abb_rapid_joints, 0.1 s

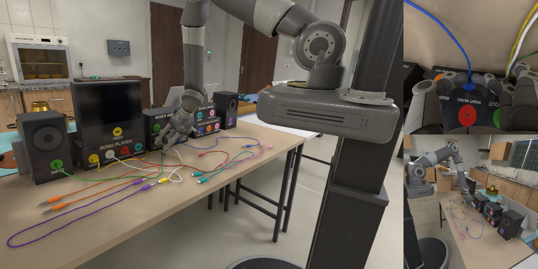R joints -8 56 -19 117 -11 -23 -54, 621 -120 47, 46 -17 -87, 21 97 -8, 5, tips 0 -18 159, 30 96 176, 0 11 162, -30 95 176. Torso joints 867. Base. Camera -7 718 437, 47 -82 -32, -86 -51 4
MoveAbsJ [-8.3,56.2,-19.4,116.6,-11.5,-23.1,-54.2], vmax, fine, tool0;
g_MoveTo 5.4;
Set_thumb [0.0,-17.6,158.6];
Set_index [30.3,95.8,176.0];
Set_middle [0.0,11.1,161.6];
Set_ring [-30.3,94.7,176.1];
Set_torso [866.5];
Set_base [0.0,0.0,0.0];

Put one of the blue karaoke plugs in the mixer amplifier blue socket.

MoveAbsJ [-8.8,56.2,-19.5,115.7,-11.5,-21.0,-54.1], vmax, fine, tool0;
g_MoveTo 0.0;
Set_thumb [0.0,-16.1,156.2];
Set_index [30.3,116.5,163.4];
Set_middle [0.0,10.1,156.6];
Set_ring [-30.3,114.7,164.9];
Set_base [0.2,0.0,0.0];
